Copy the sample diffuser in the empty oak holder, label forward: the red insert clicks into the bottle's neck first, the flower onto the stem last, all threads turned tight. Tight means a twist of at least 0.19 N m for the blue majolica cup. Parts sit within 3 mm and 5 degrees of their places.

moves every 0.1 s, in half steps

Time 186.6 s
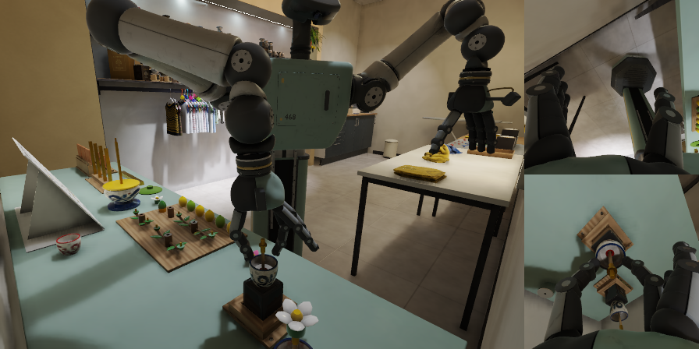C515 R499561365510599504599489513051t500464652i523593637m500533653r477592638e431463395 L621522420499600500403499476126t500576645i523426647m500426647r477426647e649428488

Rt500455496i500513490m500544498r500509493
Rt500471493i500507494m500531493
Rt500484494m500516495r500505496
Rt500491497
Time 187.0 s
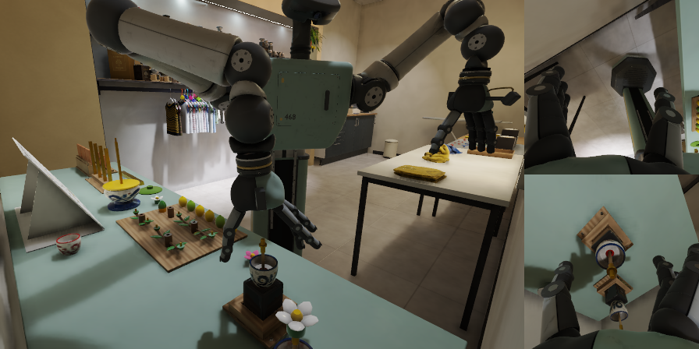C515 R499561365510599504599489513126t500428646i523602629m500572647r477595636e431463395 L621522420499600500403499476126t500576645i523426647m500426647r477426647e649428488

R499496502t500497498m500501499r500508493
R499482502t500502499m500496500
R499464502
R501446503t500504500m500496500
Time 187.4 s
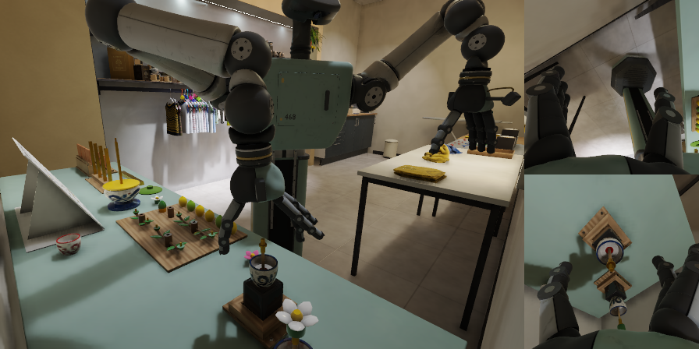C515 R499555365510599504599489513122t500429645i523602629m500569647r477599633e430461396 L621522420499600500403499476126t500576645i523426647m500426647r477426647e649428488

R501434503t500502500m500501500
R499446502t500504501i500499501m500493502r500503497
R499464502t500499499i500501500m500500499r500504497
R500484500t500501500m500501500
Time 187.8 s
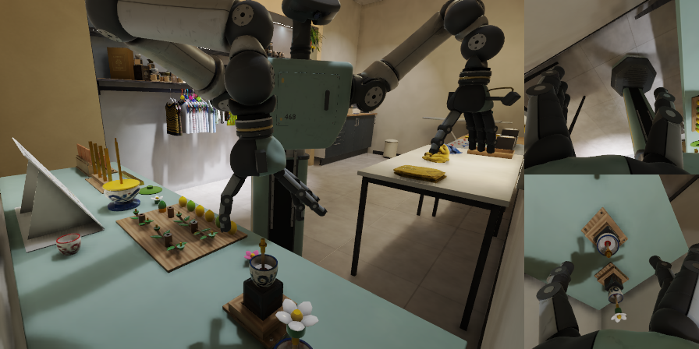C515 R499545365510599504599489513116t500432645i523603629m500566648r477600631e429457398 L621522420499600500403499476126t500576645i523426647m500426647r477426647e649428488

R499494502t500507502i500497502m500491502r500502498
Rt500500499i500499500m500500499r500502498
Rt500502500i500501499m500497500r500501499
Rt500498499i500504496m500505498
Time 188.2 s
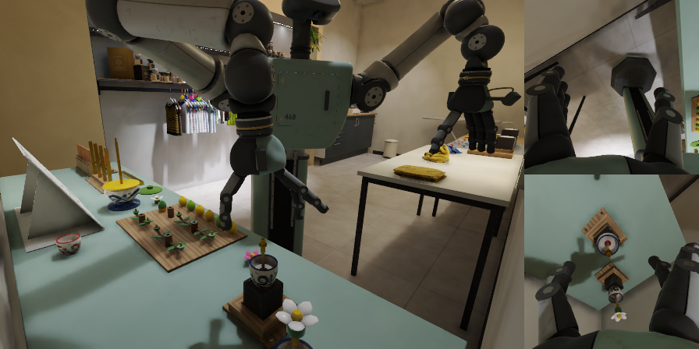C515 R499545365510599504599489513112t500434646i523599633m500564648r477602629e429457398 L621522420499600500403499476126t500576645i523426647m500426647r477426647e649428488

Ri500503498m500502499 B499501495
B496501485
Ri500504496 B493502474
R498498504i500503497 B490503464
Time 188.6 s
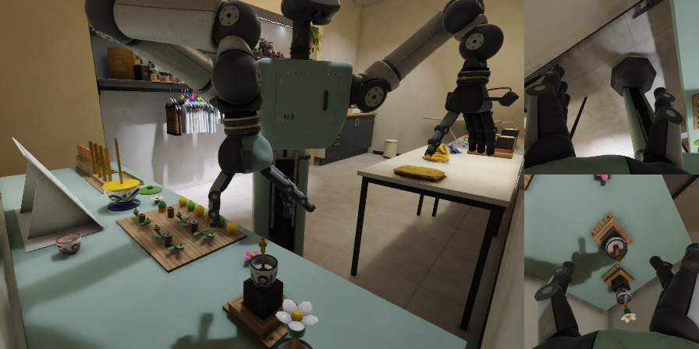C515 R492545369510599504599490507115t500433645i523601630m500565647r477602629e425457404 L617522416499600500402499481126t500576645i523426647m500426647r477426647e649428485

Ri500502498 B488504455
B486505447
B484506439
B482506432
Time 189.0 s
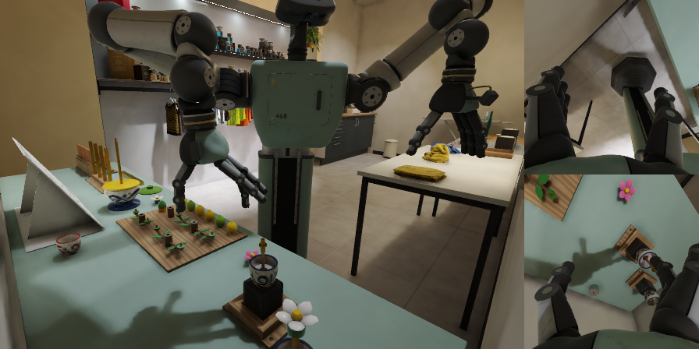C515 R471545384511599502599489490115t500433645i523603629m500565647r477602629e412457428 L602522409499600500400499498126t500576645i523426647m500426647r477426647e646428471

B482506428
B481507424
B480508423
B479508422
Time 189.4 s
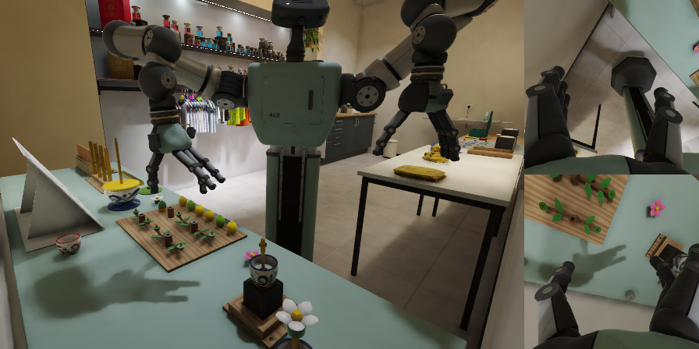C515 R447545408511599499594489468115t500433645i523603629m500565647r477602629e400457464 L581522403499600500402499522126t500576645i523426647m500426647r477426647e638428454

B479507421
B481507425
B482507428
B483506432
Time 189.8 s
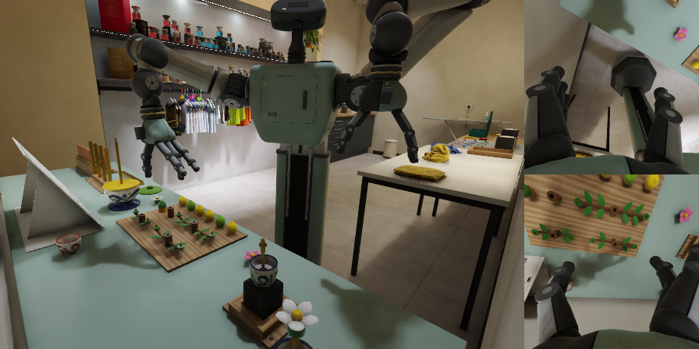C515 R430545438511599496584489447115t500433645i523603629m500565647r477602629e397457503 L559522402499600501410499543126t500576645i523426647m500426647r477426647e625428438

B484505439
B486505449
B488504456
B491503466
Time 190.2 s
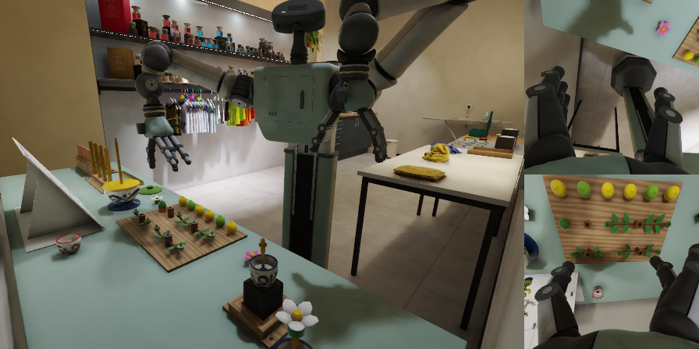C515 R423545459510599495575489435115t500433645i523603629m500565647r477602629e401457531 L544522404499600501417499556126t500576645i523426647m500426647r477426647e615428429

B494502475
B497501487
hold
hold
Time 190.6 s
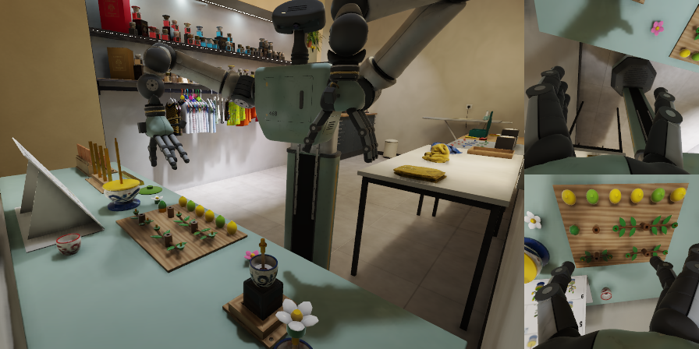C515 R421545464510599495573489432115t500433645i523603629m500565647r477602629e402457539 L541522404499600501419499559126t500576645i523426647m500426647r477426647e611428426

hold
hold
hold
R495502513500488500500t500503500m500498500
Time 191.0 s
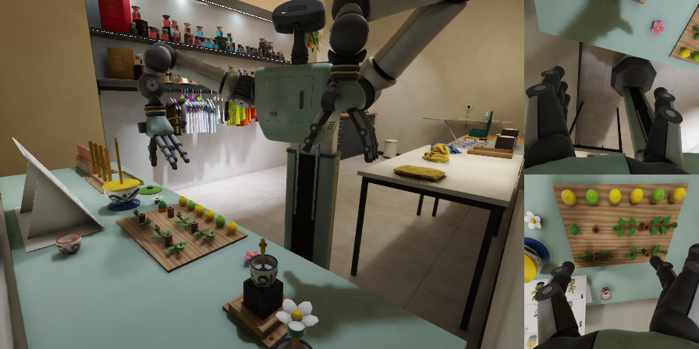C515 R421545464510599495574489433115t500433645i523603629m500565647r477602629e402457539 L541522404499600501419499559126t500576645i523426647m500426647r477426647e611428426

R487506525500474500500t500506500m500494500
R475514546500454500500t500509500m500491500
R464522565500434500500t500510500m500490500
R457528579501420503500m500489500e494510549
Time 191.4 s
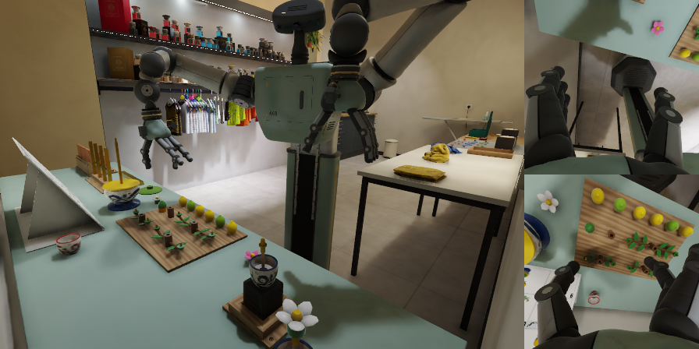C515 R415549475511599499594489468095t500442645i523603629m500555647r477602629e401459546 L541522404499600501419499559126t500576645i523426647m500426647r477426647e611428426

R455532585500414504500t500506500m500489500e497508551
R456534583500412504500t500506499m500489497e497514551
R456536583500410504500t500507499m500490494e497522555
R455538585497410505500t500508500m500496498e500526562
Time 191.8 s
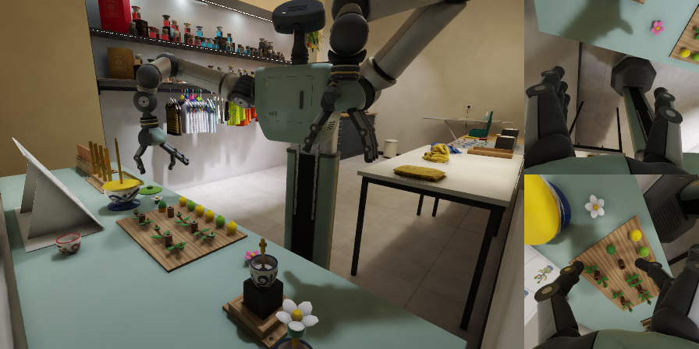C515 R405558494507600504594492535074t500449645i523603629m500541643r477602629e400462558 L541522404499600501419499559126t500576645i523426647m500426647r477426647e611428426

R456542583497412505500t500508497m500498497
R460558576498418504500t500507496m500499500
R466574566498430504500t500500501i500499501m500492498r500499501e498568554
R479576543499456502500t500501499i500500501m500500499r500501500e496568532
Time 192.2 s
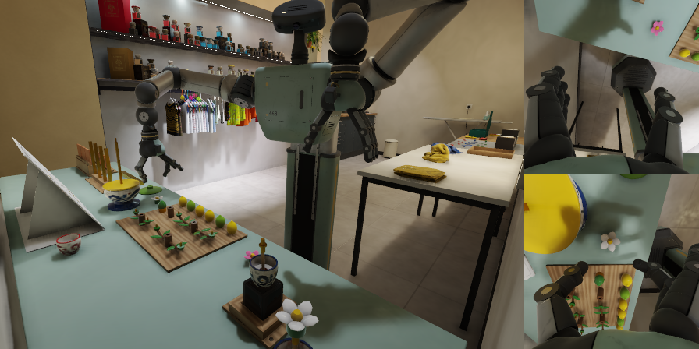C515 R396572509503600504561495579065t500454644i523602629m500537642r477602630e400473573 L541522405499600501419499559126t500576645i523426647m500426647r477426647e611428426

R489570524500478500500t500503499m500499500e496548511
R496548507t500511497i500497503m500492499r500498502e496522495
R502528501499498502500t500501499i500499500m500502500r500499500e497510489
R504512500t500500498i500501499r500501499
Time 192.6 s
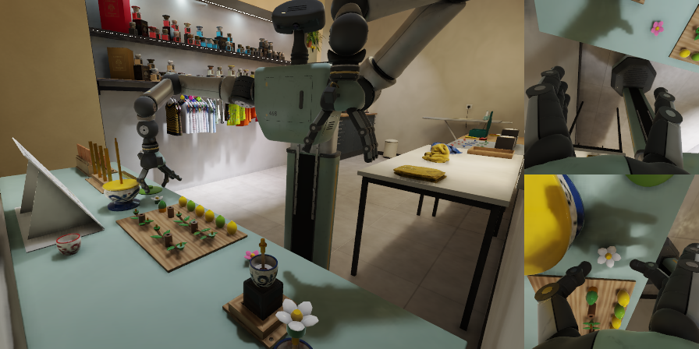C515 R395582510503600504556495583058t500460642i523600632m500536641r477600631e400480574 L541522404499600501419499559126t500576645i523426647m500426647r477426647e611428426

R502502501t500498498i500503497
Rr500504496
Rr500503497
hold
Rr500502498
hold
Rr500504497
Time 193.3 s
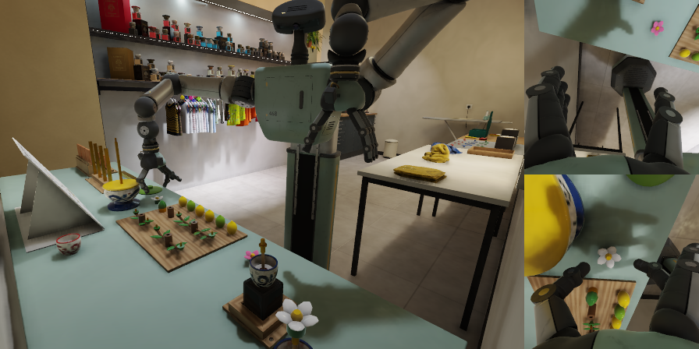C515 R395582510503600504556495583063t500459640i523600632m500540641r477600632e400480574 L541522404499600501419499559126t500576645i523426647m500426647r477426647e611428426

hold
Rr500502498
hold
R502500501t500501498i500503497m500498498
R505514498t500505493m500495493
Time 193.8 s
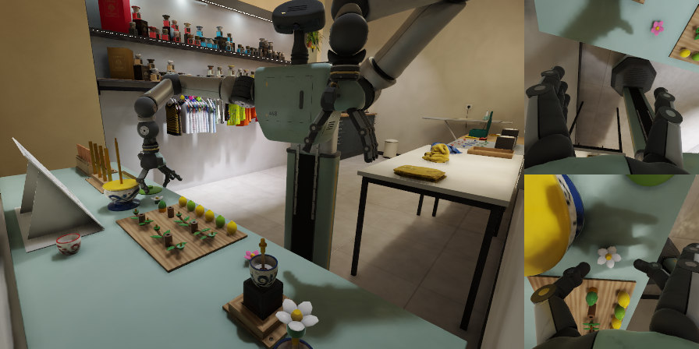C515 R395582510503600504556495583063t500459640i523600632m500540641r477603629e400480574 L541522404499600501419499559126t500576645i523426647m500426647r477426647e611428426

R510532494e494516483
R507554495502498501500m500496493e491532479
R504566497t500501497i500503497m500496495e491536479
R503554499500500500500t500501498m500496497e494530485
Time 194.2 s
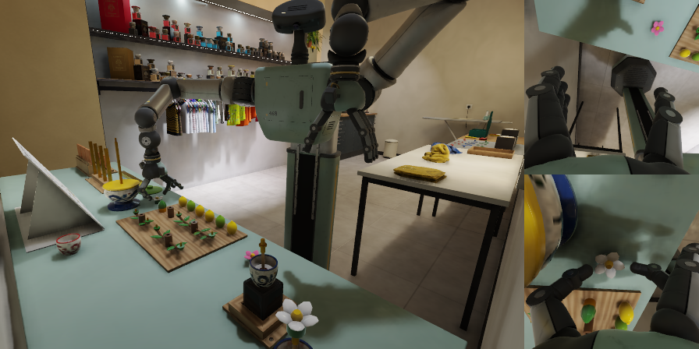C515 R396593509502600505555494583050t500465632i523599632m500533632r477603629e398486570 L541522404499600501419499559126t500576645i523426647m500426647r477426647e611428426

R502534501t500501498m500496499e496514491
R502514501t500502497m500496499
Rt500503499m500495499
Rt500504500m500494500
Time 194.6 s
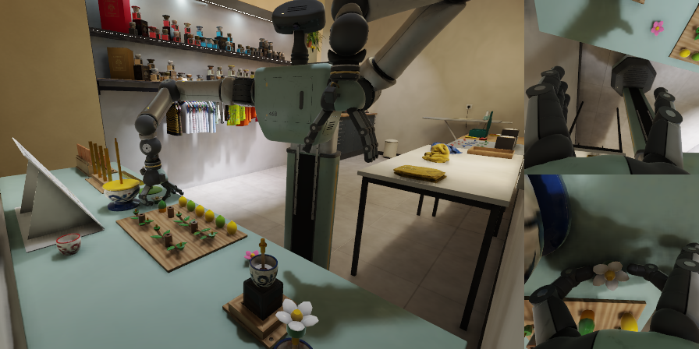C515 R396598509503600505555495583045t500466629i523599632m500529631r477603629e398488568 L541522404499600501419499559126t500576645i523426647m500426647r477426647e611428427

Rm500495500
Rt500504500m500495500
Rt500506500m500495500
Rm500495500
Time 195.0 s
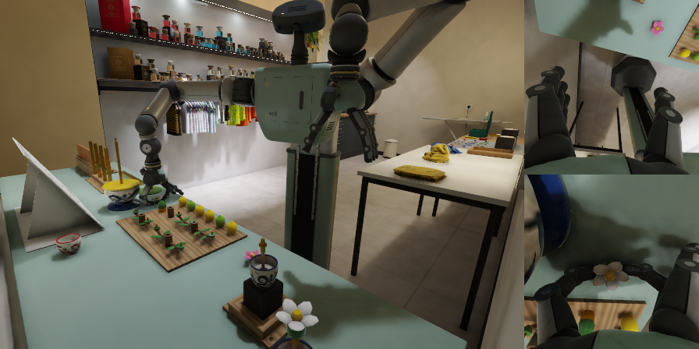C515 R396598509503600505555495583033t500471629i523599632m500522631r477603629e398488568 L541522404499600501419499559126t500576645i523426647m500426647r477426647e611428427

Rt500505500m500495500
Rt500504500m500495500
Rt500504500m500495500
Rt500504500m500495500
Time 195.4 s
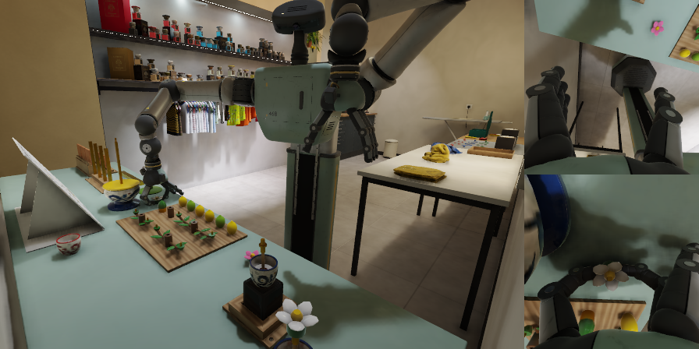C515 R396598509503600505555495583022t500476629i523599632m500516631r477603629e398488568 L541522404499600501419499559126t500576645i523426647m500426647r477426647e611428427

Rt500504500m500495500
Rt500500499m500499500
Rt500503498i500502498m500494496r500498502
Rt500506497i500499501m500489493r500494505
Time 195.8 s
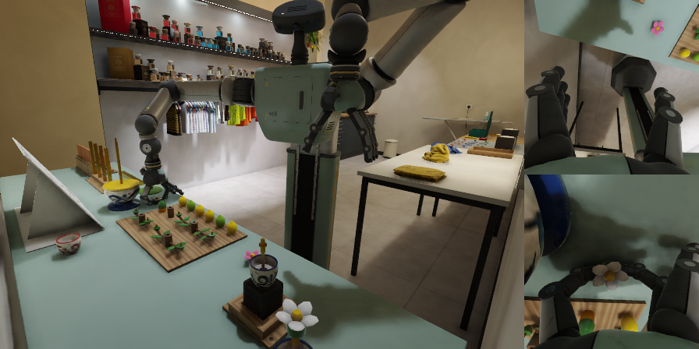C515 R396598509503600505555495583018t500477629i523599633m500514631r477602629e398488568 L541522404499600501419499559126t500576645i523426647m500426647r477426647e611428427

Rt500509495i500496503m500486491r500494505
Rt500509496i500494504m500487493r500494505
Rt500510496i500494504m500486493r500494505
R502494501t500512495i500493504m500483490r500494505
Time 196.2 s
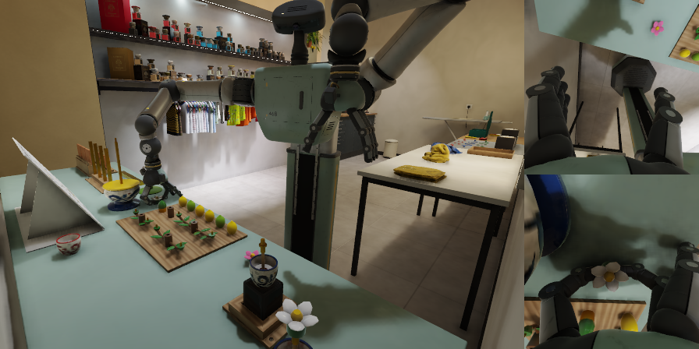C515 R396598509503600505555495583016t500479628i523593637m500512630r477596635e398488568 L541522404499600501419499559126t500576645i523426647m500426647r477426647e611428427

R502482501t500518490i500493504m500474481r500494504
R504464497t500521487i500493504m500470475
R510434482500502500500t500522487i500493504m500468475
R518412467500506500500i500493504m500468474r500495503
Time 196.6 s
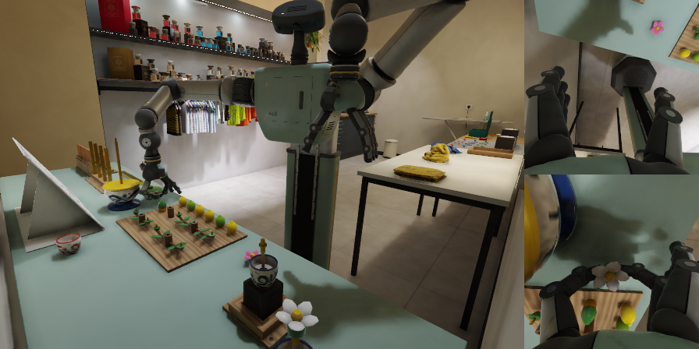C515 R397590508503600505556495583015t500480629i523585642m500513630r477589639e398486570 L541522405499600501419499559126t500576645i523426647m500426647r477426647e611428427

R529412438500512500500t500522486i500493503r500494503
R542424416500516500500r500494503
R550436397501516498500r500495502e491448399
R551448395501518498500r500495502e499442390
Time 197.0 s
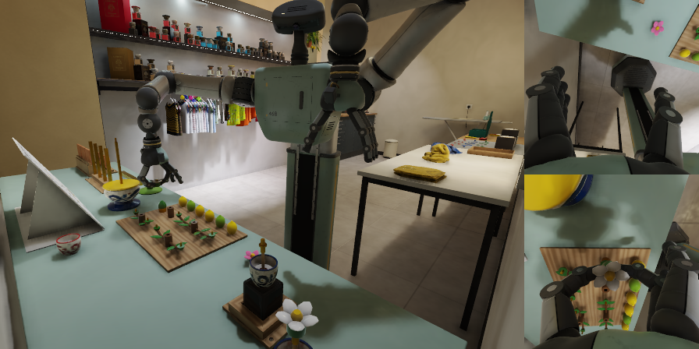C515 R405573490503600504564495576015t500480629i523578645m500513631r477582643e397477556 L541522404499600501419499559126t500576645i523426647m500426647r477426647e611428427

R549450395498518499500r500495502e511442389
R551452395498518499500e519452392
R552450394498520499500e525462393
R552452394498520499500e536456394
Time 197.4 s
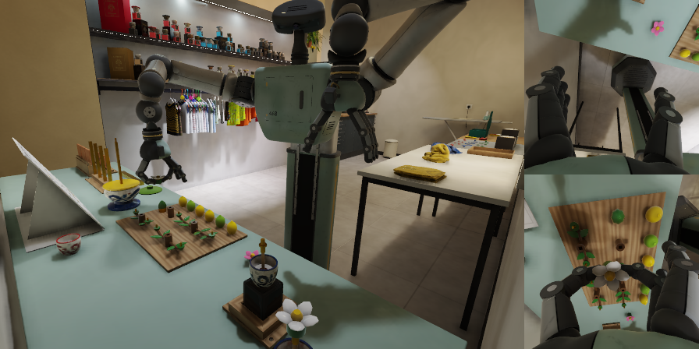C515 R416562467504600504575494566015t500480629i523578645m500513631r477578645e400466532 L541522404499600501419499559126t500576645i523426647m500426647r477426647e611428426

R550452393498518499500e543456396
R550452397500518500500e547470402
R551452395500518500500e557466404
R551456395498518499500e566468404
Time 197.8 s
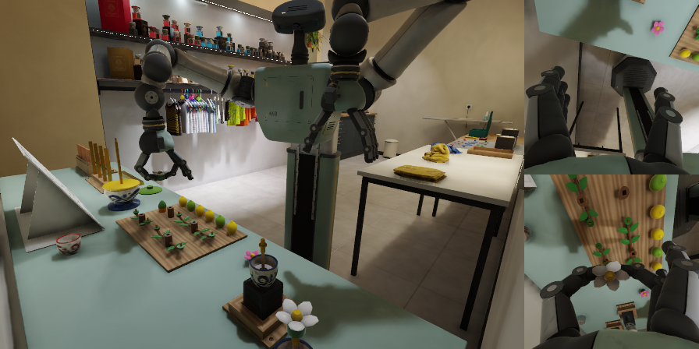C515 R427552443504600504584494554015t500480629i523578645m500513631r477578645e411457510 L541522404499600501419499559126t500576645i523426647m500426647r477426647e611428427

R551458395497518501500e569482408
R549464399499518502500e572496412
R541472413500516500500e570500422
R535478428498514499500e569492437
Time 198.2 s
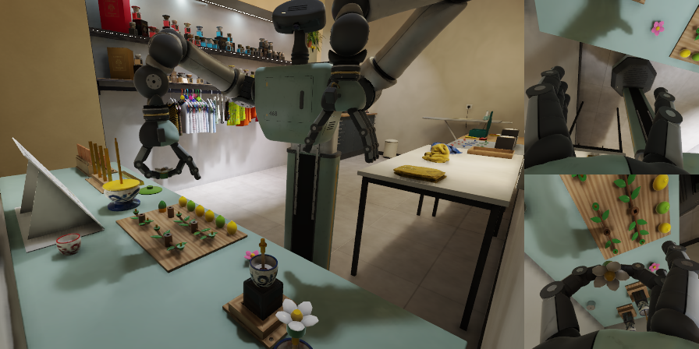C515 R437544421505600503590495543015t500480629i523578645m500513631r477578645e427454491 L541522404499600501419499559126t500576645i523426647m500426647r477426647e612428427

R523486453498510499500e550494459
R512490475
R502496492
hold
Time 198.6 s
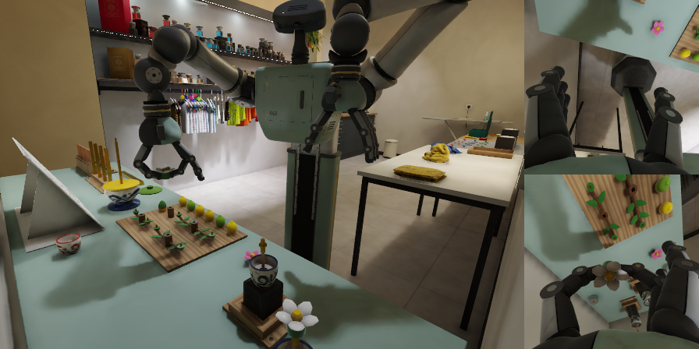C515 R441542413505600503592494538015t500480629i523578645m500513631r477578645e435454485 L541522404499600501419499559126t500576645i523426647m500426647r477426647e612428426

hold
R501498503
hold
B502499507
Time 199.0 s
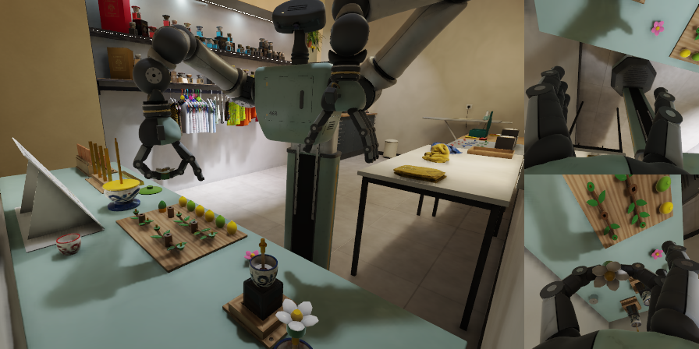C515 R441542413505600502592494539015t500480629i523578645m500513631r477578645e435454485 L541522404499600501419499559126t500576645i523426647m500426647r477426647e612428426

B504498520
B507496535
B510495546
B512495557
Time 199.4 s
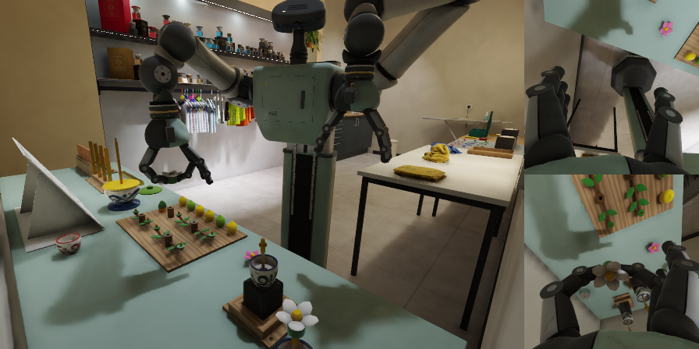C515 R449542403505600503588494547015t500480629i523578645m500513631r477578645e436454474 L550522403499600501414499551126t500576645i523426647m500426647r477426647e618428432

B514494566
B515493571
B515493572
B514494570
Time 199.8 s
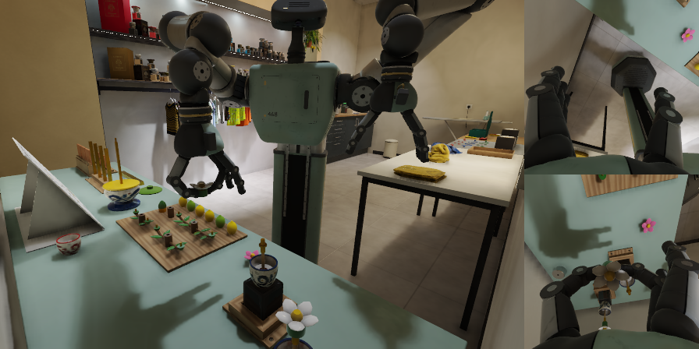C515 R472542382504600504576494565015t500480629i523578645m500513631r477578645e444454449 L570522404499600501405499532126t500576645i523426647m500426647r477426647e631428447

B514494567
B513494559
B511495550
B508496540
